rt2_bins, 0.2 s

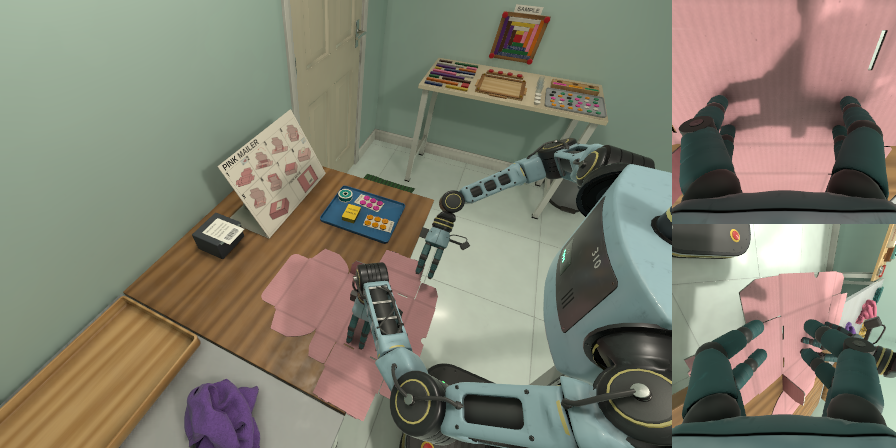R 344 -174 829, 3 73 -68, 2 68 74, 41, tips 18 -28 131, 19 28 131, -19 28 131, -19 -28 131. L 453 30 774, 0 1 -100, 2 100 1, 112, tips 19 67 131, 19 -66 131, -19 -66 131, -19 67 131. Base. Camera 343 461 1636, 29 -62 -72, -90 -43 0

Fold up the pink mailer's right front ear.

0 117 128 102 129 128 128 163 128 128 128 128 128 128 128 128 128 128 128 128 128 128 128 128 128 128 22 128 128 128 128 128 128 128 128 128 128 127 128 128 128 128
